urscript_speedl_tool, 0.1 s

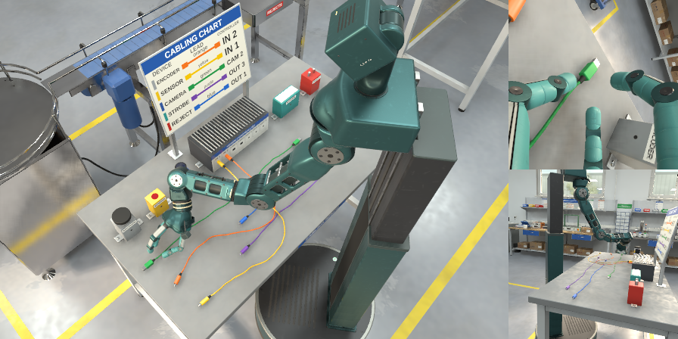R -311 1263 582, -58 58 -57, -81 -40 42, 42, tips 0 -29 152, 26 15 153, -25 15 152. Base. Camera 1311, 0 82 58, 100 0 0

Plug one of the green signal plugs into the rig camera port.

speedl(in_tool([0.000, 0.000, 0.000, 0.00, 0.00, 0.00]), a=5)
rq_move(181)
set_thumb([0.000, 0.000, 0.000])
set_index([0.000, 0.000, 0.000])
set_middle([0.000, 0.000, 0.000])
set_base([0.000, 0.000, 0.00])
